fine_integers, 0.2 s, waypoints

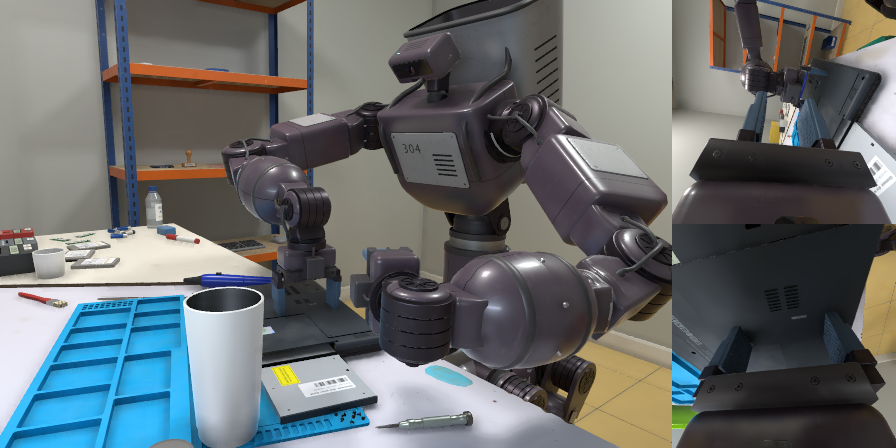R 600 74 42, 0 0 -100, -98 22 0, 90. L 624 293 155, -47 -89 0, 0 0 -100, 40. Camera 1036 766 334, -58 -80 -18, -81 58 1
60000,7354,4197,-19646,24503,8,9047,62402,29291,15494,-4873,-19504,19556,4008

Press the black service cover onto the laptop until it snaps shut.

60005,7255,2412,-19698,24580,47,9056,62620,29361,15558,-4892,-19507,19568,4008
